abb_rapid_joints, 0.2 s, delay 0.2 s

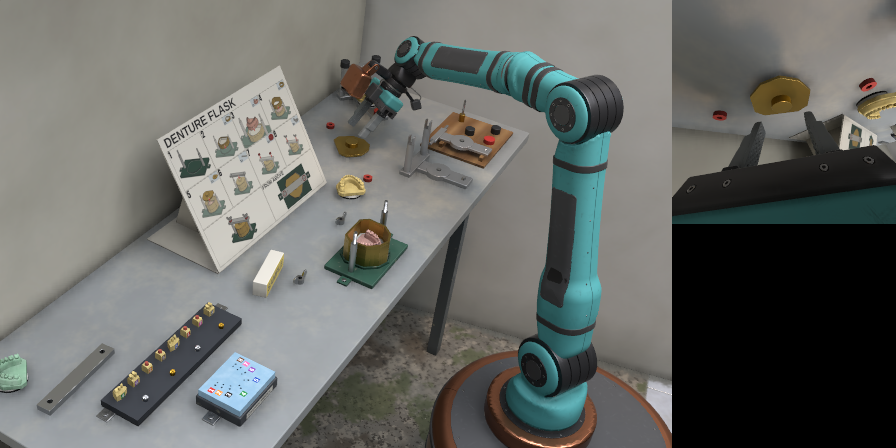R joints 12 7 101 40 70 -94, 753 -11 62, 22 56 -80, -93 36 0, 56. Camera -508 1388 1142, 55 -59 -59, -69 -72 8
MoveAbsJ [12.0,7.2,101.3,39.6,69.6,-94.5], vmax, fine, tool0;
g_MoveTo 55.6;

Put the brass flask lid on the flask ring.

MoveAbsJ [11.5,7.5,102.1,39.9,68.5,-94.9], vmax, fine, tool0;
